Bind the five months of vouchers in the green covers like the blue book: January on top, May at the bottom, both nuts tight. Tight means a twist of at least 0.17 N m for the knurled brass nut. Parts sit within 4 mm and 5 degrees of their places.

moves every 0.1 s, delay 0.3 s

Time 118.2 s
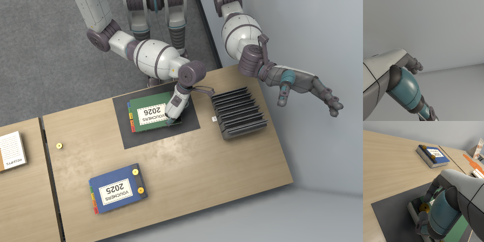C579 R496788310498600497435496424015t524533634i527581635m509556579e419760393 L584668292493444417400498510119t521514652i530370654m506370654e552759432

R499500498500454500500m500500506
R498499498500449500500i500500501m500501504e424479471
R499500500501447499500
R500500499501447499500e429464461
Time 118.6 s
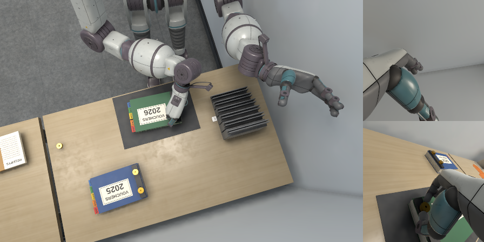C579 R496788310497600496465496407014t524534634i526582635m509554589e402758387 L585668292493444417400498510119t521514652i530370654m506370654e552759432

R501499499501447499500m500500501
R500499499501447499500
R500500500502447498500
R500500499502450498500
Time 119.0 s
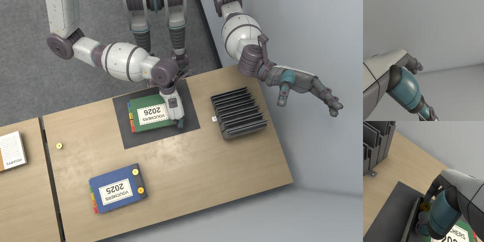C579 R496788309499600496537496407014t524534634i526582636m509555592e375744372 L584668292493444418400498510119t521514652i530370654m506370654e552759432

R500499498502453498500
R501500499502456499500
R501499498502459499500
R501499499503460499500
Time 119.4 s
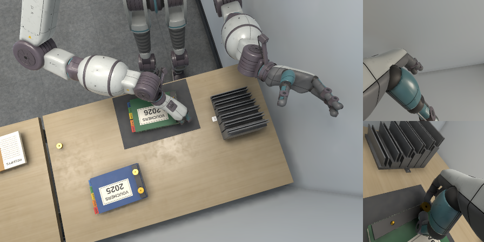C579 R496788309501600496585497447014t524534634i526582636m509554593e363730356 L584668292493444417400498510119t521514652i530370654m506370654e552759432

R500499499503461500500
R501499499502460500500
R502500500501458500500
R502500500501454500500
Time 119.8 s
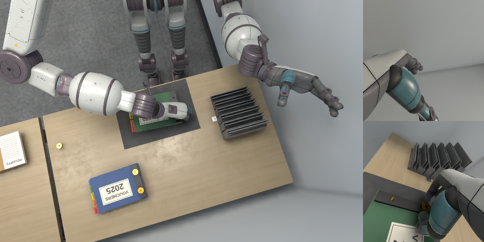C579 R496788309503600499599497511014t524534634i526582636m509554593e365710333 L584668292493444417400498510119t521514652i530370654m506370654e552759432

R502500501502452501500t500502500i500497500
R503499500502457501500t500505500i500495500
R503499501501469501500
R500499501500496501500
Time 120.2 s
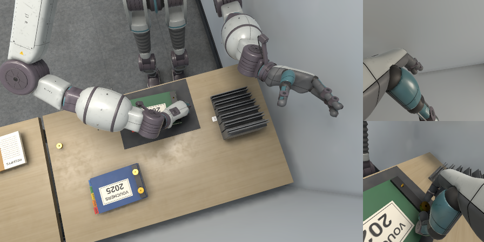C579 R497788309503600501575497566014t524534634i526582636m509554593e379707323 L584668292493444417400498510119t521514652i530370654m506370654e552759432

R498500501500522501500t500498499i500499499
R497500502500540501500t501506496i502492496m500500498e461503518
R498500501500548500500t502512494i503486493m500499496
R499499500500547499500t502516493i503484492
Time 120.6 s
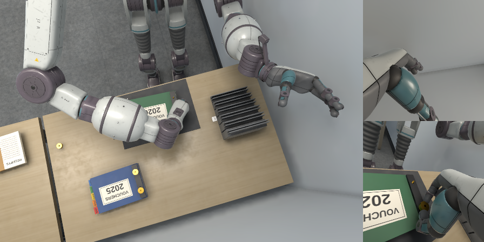C579 R498787309502600502556497583009t524537634i526578636m509554593e383707321 L585668291493444417400498510119t521514652i530370654m506370654e552759432

R500498501500543498500t502514494i502486493m500500496
R500498501499539498500t502513495i502487494m500500496
R500498501499538498500t502511496i502489495m500500496
R500498501499538499500t502509497i502491496m500500496
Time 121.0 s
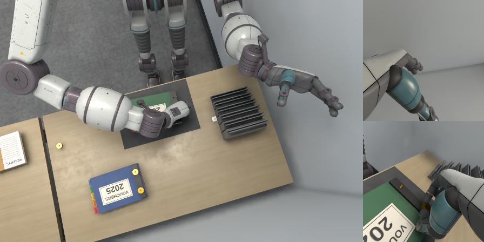C579 R497788309501600501591498541006t524538632i527576635m509554589e371709328 L584668292493444417400498510119t521514652i530370654m506370654e552759433

R500498501499538499500t502507497i501492497m500500496
R501498501499541499500t502505498i501493497m500500496
R501498501498545499500t502504499i501495498m500500496
R500498501498550500500t501503499i500497499m500501497
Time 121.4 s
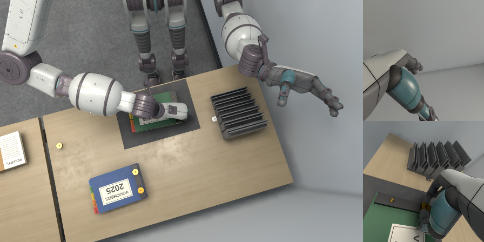C579 R496788309502600500598498481006t523538633i527576635m509554584e361718343 L584668292493444417400498510119t521514652i530370654m506370654e552759432

R500498500498554500500t501502499i500498499e535554556
R500499500498556500500i500498499m500501501
R501499500498557501500t501501500i500498499m500500503e561548548
R501499501498557501500i500499499m500500504
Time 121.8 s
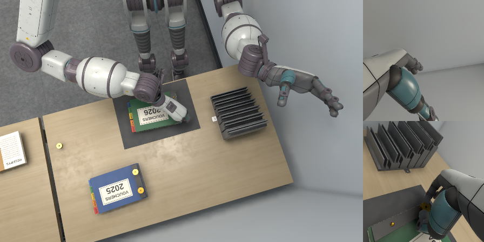C579 R496788309502600499567498426008t524537633i526576636m509555579e369738364 L584668292493444417400498510119t521514652i530370654m506370654e552759433

R500499501498557502500t501502499m500500504e577534536
R500500501499555502500m500500503
R500500501499552502500t501504498i500498499m500500501e576517522
R500500501499537502500t500502500i500499500
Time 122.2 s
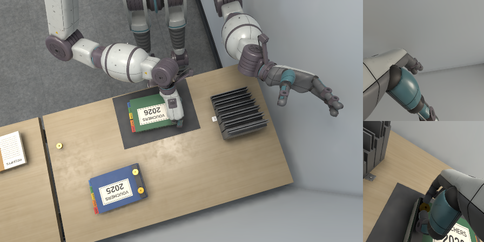C579 R496788310501600497494497400009t524536634i526576635m509555583e395755383 L584668292493444417400498510119t521514652i530370654m506370654e552759432

R500499501500518502500t500500501i500501500m500500499
R499499500500496502500t500499500
R499500499500478501500t500498500i500501500m500500499
R499500499500462500500i500501500e445489482
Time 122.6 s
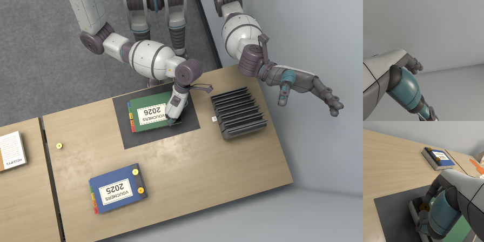C579 R496788310498600497438497421009t524536634i526576635m509555584e416760389 L585668292493444417400498510119t521514652i530370654m506370654e552759432

R499500499500451500500t500497500i500502500
R499500499500446500500i499503500e422473468
R500500499500444499500
R500499499501443499500t500501500i499503500m500500503
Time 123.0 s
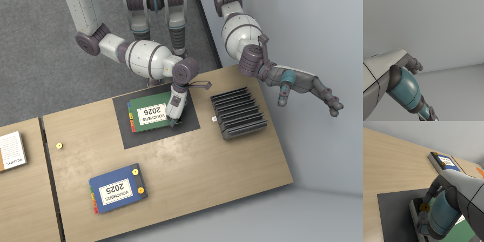C579 R496788310498600497462496408012t524534634i526578635m509555583e405758386 L585668292493444417400498510119t521514652i530370654m506370654e552759432

R501499499502443498500i500502500m500499506e439450452
R501499499502446498500m500500507
R500499499502449498500t500501500m500500506
R500500500502452498500
